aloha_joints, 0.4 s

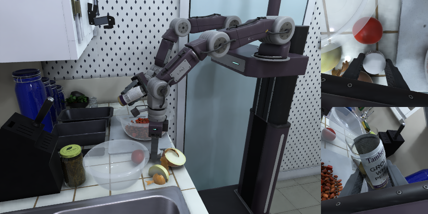R joints -6 84 74 133 59 -49, 646 43 180, 66 71 -25, 46 -12 88, 50. L joints 10 91 39 2 46 154, 570 274 32, 6 -2 -100, -25 -97 0, 47. Torso joints 913. Camera 704 1006 528, -20 -90 -38, -98 21 0
[0.181, 1.590, 0.682, 0.037, 0.807, 2.688, 0.43, -0.111, 1.460, 1.296, 2.322, 1.037, -0.853, 0.45, 0.913]

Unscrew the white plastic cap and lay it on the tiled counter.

[0.180, 1.677, 0.566, 0.036, 0.832, 2.690, 0.34, -0.109, 1.571, 1.040, 2.244, 0.989, -0.887, 0.36, 0.913]
